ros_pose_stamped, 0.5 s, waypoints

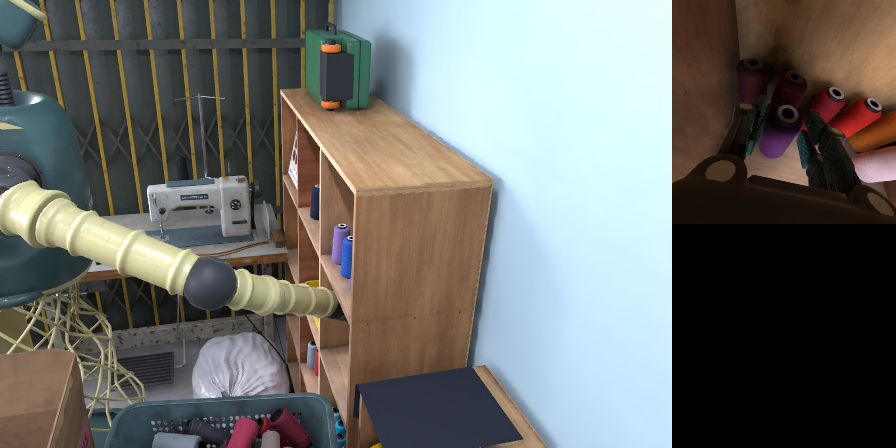R 1045 -141 100, 83 7 -56, 8 -100 0, 49. Base. Camera 614 -1480 1108, 16 89 -42, 99 -17 2
pose: {position: {x: 1.0447, y: -0.1408, z: 0.0999}, orientation: {x: -0.882, y: -0.036, z: -0.469, w: 0.019}}
gripper: {position: 0.0492}
base: {forward: 0.0000, left: 0.0000, turn_left: 0.000}

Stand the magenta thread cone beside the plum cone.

pose: {position: {x: 0.8685, y: -0.1564, z: 0.1410}, orientation: {x: -0.883, y: -0.032, z: -0.469, w: 0.018}}
